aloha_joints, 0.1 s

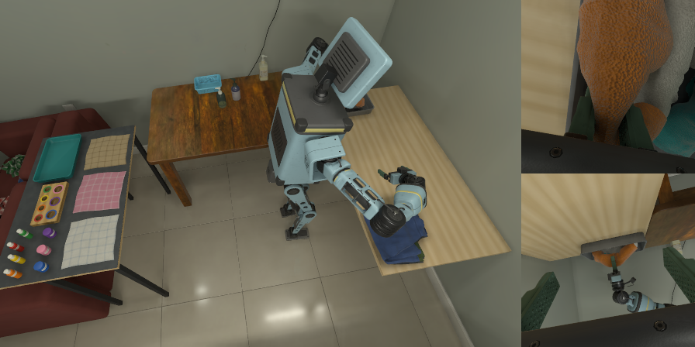R joints 106 71 -114 112 -37 45 98, 390 -219 1030, 1 82 -57, -100 0 -2, 110. L joints 108 66 -124 96 -86 61 -153, 429 429 904, 1 -7 -100, 0 100 -7, 21. Torso joints 505. Base. Camera -341 -901 2207, 5 55 -83, 99 -15 -4
[1.887, 1.155, -2.164, 1.669, -1.497, 1.059, -2.674, 0.19, 1.850, 1.243, -1.990, 1.953, -0.649, 0.794, 1.702, 1.00, 0.505, 0.000, 0.000, 0.000]

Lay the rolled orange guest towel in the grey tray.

[1.854, 1.155, -2.153, 1.637, -1.454, 1.031, -2.732, 0.16, 1.850, 1.243, -1.990, 1.953, -0.649, 0.794, 1.702, 1.00, 0.505, 0.000, 0.000, 0.000]
